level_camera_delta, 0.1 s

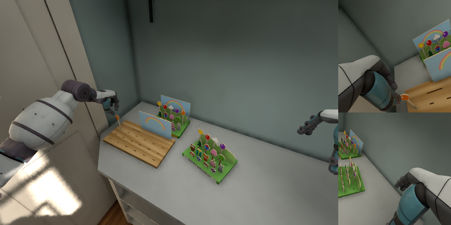R 444 362 306, 0 100 0, 13 0 99, 119, tips 21 -14 152, 30 130 154, 6 130 155. L -309 517 699, 7 99 15, -33 16 -93, 3, tips 22 -41 153, 24 -75 154, 9 -54 93. Base. Head 7 37. Camera 686, 0 61 79, 100 0 0

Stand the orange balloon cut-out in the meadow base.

R500500500 L505517498500500500501t500500500i500500500m500500500 B500500500
